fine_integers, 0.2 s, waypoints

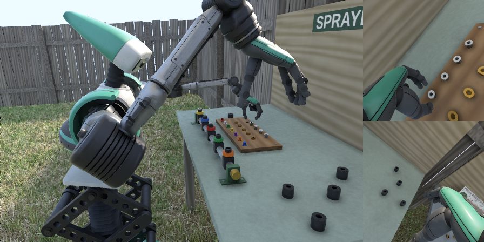R 452 -397 356, 1 0 -100, 100 0 1, 96, tips 15 -12 123, 21 106 124, 4 106 125, -13 107 122, -28 104 102. L 724 364 69, 0 0 -100, -93 37 0, 39, tips 15 -20 124, 23 -73 125, 6 -74 125, -10 -40 67, -22 -39 60. Base. Camera 217 -891 485, 9 95 -31, 99 -11 -5
45236,-39736,35593,22150,22177,33,9600,1495,-1207,12305,2111,10567,12423,395,10634,12532,-1254,10671,12162,-2815,10437,10222,72417,36393,6858,17633,-25966,12,3898,1520,-1963,12449,2349,-7340,12525,642,-7383,12492,-976,-4002,6657,-2158,-3893,5991,0,0,0

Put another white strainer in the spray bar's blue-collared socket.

45281,-39736,35582,22212,22228,0,9600,1492,-1200,12307,2112,10562,12425,393,10631,12533,-1256,10666,12164,-2815,10434,10224,72454,35957,4811,17559,-26093,24,2886,1520,-2563,12449,2349,-6939,12524,642,-6983,12492,-980,-3998,6659,-2068,-3929,5945,68,70,4
